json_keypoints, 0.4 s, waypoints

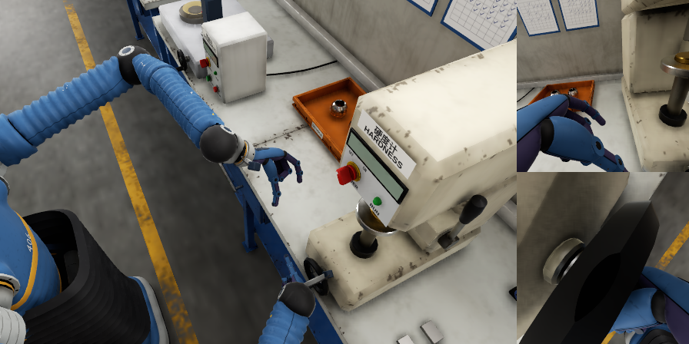R 743 -324 -13, 26 86 -44, 2 -46 -89, 45, tips 15 -1 143, 15 84 142, 6 34 80, -9 31 71. L 778 -212 237, 21 -53 -82, -94 -35 -1, 56, tips 15 8 141, 15 -91 142, 7 -35 81, -9 -32 70. Camera 473 -651 1020, 27 54 -80, 89 -45 0
{"right": {"points": [711.5, -426.8, 40.4, 742.1, -308.8, 16.0, 743.2, -338.8, -41.5], "thumb": [15.0, -0.8, 142.6], "index": [15.1, 83.8, 142.0], "middle": [6.3, 34.4, 80.1], "ring": [-8.9, 31.4, 70.5]}, "left": {"points": [752.9, -147.9, 335.6, 742.9, -225.3, 236.9, 813.6, -198.5, 237.7], "thumb": [14.9, 8.0, 141.4], "index": [15.0, -90.5, 142.2], "middle": [6.9, -34.7, 80.8], "ring": [-8.6, -31.6, 70.4]}}

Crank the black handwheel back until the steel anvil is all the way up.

{"right": {"points": [678.7, -436.0, 55.2, 711.6, -320.1, 25.1, 711.4, -352.3, -30.5], "thumb": [15.2, -1.0, 142.2], "index": [15.1, 84.4, 142.1], "middle": [6.8, 34.3, 80.1], "ring": [-8.9, 31.1, 70.3]}, "left": {"points": [751.8, -146.2, 336.1, 741.9, -223.5, 237.4, 812.6, -196.8, 238.3], "thumb": [15.0, 7.4, 141.6], "index": [14.9, -90.6, 141.9], "middle": [6.9, -34.7, 80.9], "ring": [-8.7, -31.5, 70.7]}}
